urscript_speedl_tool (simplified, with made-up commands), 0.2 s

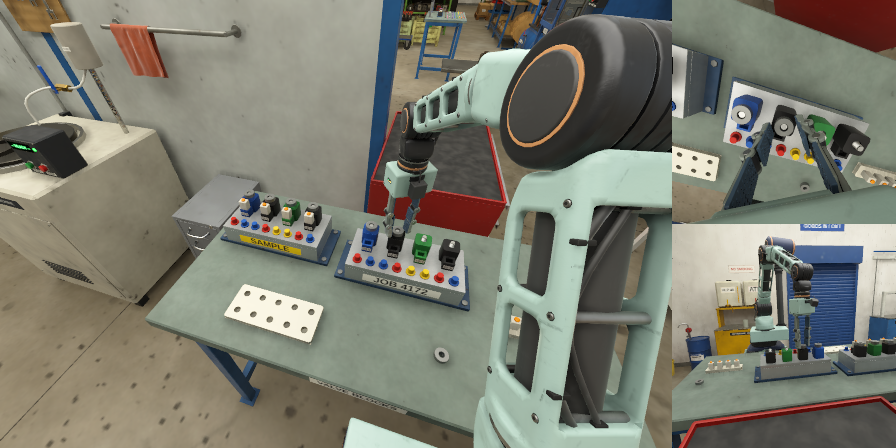R 163 493 506, 0 100 -1, 96 0 27, 41. Base. Head 17 44. Camera 639, 0 69 72, 100 0 0

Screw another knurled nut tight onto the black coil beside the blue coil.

speedl(in_tool([0.000, -0.003, -0.001, -0.02, 0.00, -0.39]), a=5)
rq_move(207)
set_base([0.000, 0.000, 0.00])
set_head([0.00, 0.00])
